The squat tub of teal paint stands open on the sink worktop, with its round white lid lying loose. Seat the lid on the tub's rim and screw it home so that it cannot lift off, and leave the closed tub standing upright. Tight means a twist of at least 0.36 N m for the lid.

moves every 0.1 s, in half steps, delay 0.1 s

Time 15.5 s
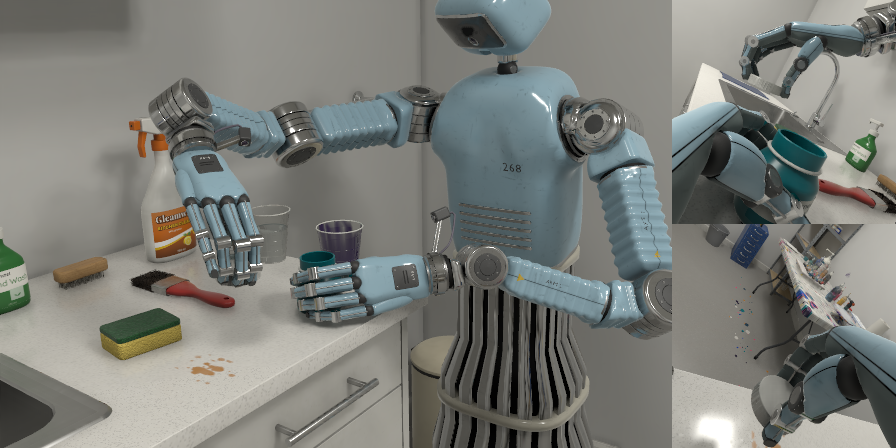C516 R464572477494600504548506412052t516567628i524636627m506635627r489630623l472648606e473547571 L489595506427534559567518572068t516452629i525366628m506367627r489369622l473367606e619611511

R562490574504484501500 L500490497500498500500
R564500575504482501500 L498484493
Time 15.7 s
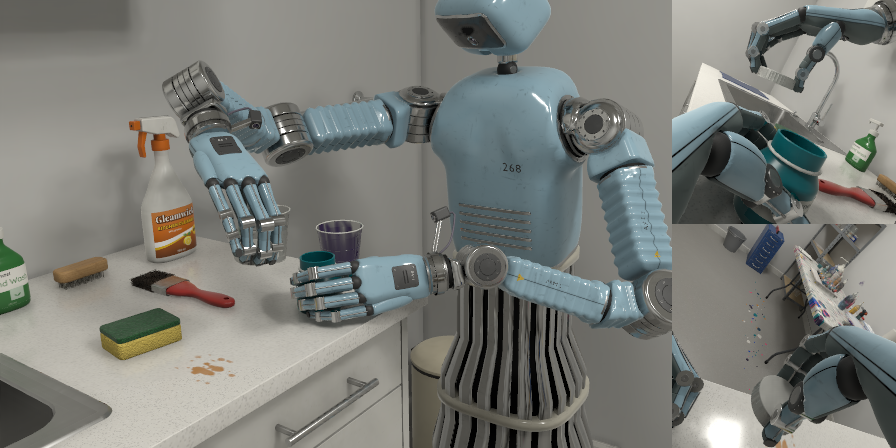C516 R471570484492600505552508415052t516567628i524636627m506635627r489630623l472648606e469551579 L489595506427534559567518572068t516451629i525367628m506367628r489370622l473369606e619611511

R564506572504482501500 L497484489
R555516561507484501500 L495494485499498501500
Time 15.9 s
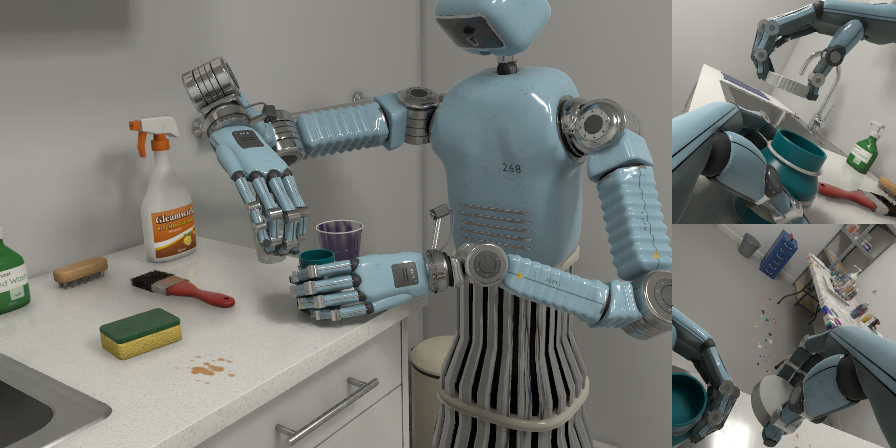C516 R479570494490599506559510420052t516567628i524636627m506635627r489630623l472648606e466554585 L489593504427534559567518572068t516451629i525367628m506367628r489370622l473370606e618610510

R544524550507484501500 L497510486
R530526535504486498500 L498514493500498500500
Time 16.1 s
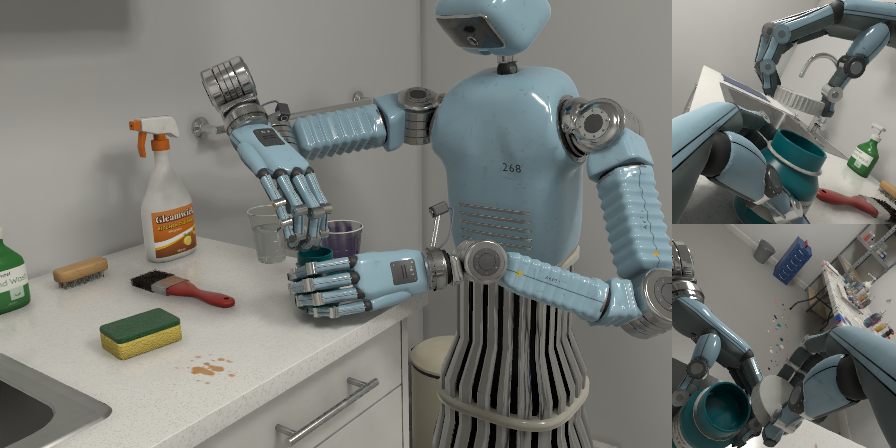C516 R483572499489599507562513423052t516567628i524636627m506635627r489630623l472648606e465556588 L488593503426534558566519573068t516451629i525367628m506367628r489369622l473370606e618610510

R520524522501492499500 L500510497
R510516510501496499500
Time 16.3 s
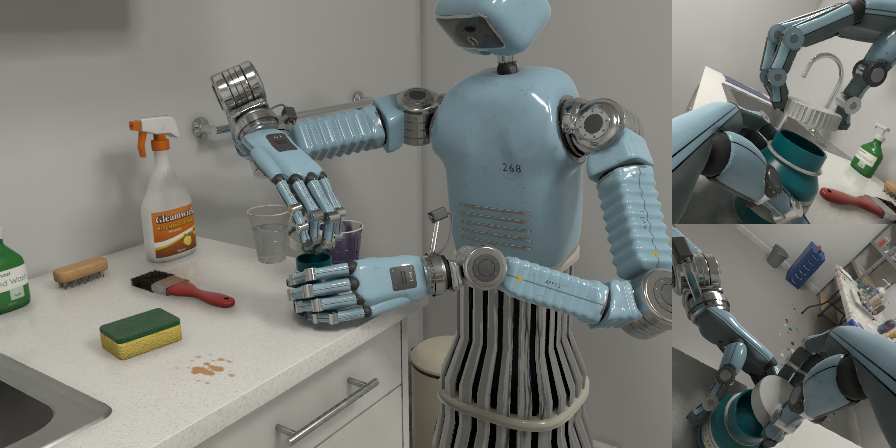C516 R486575502489599508566513426052t516567628i524636627m506635627r489630623l472648606e465558590 L488595502426534558566519573068t516452629i525367628m506367628r489370622l473370606e618611510

hold
hold
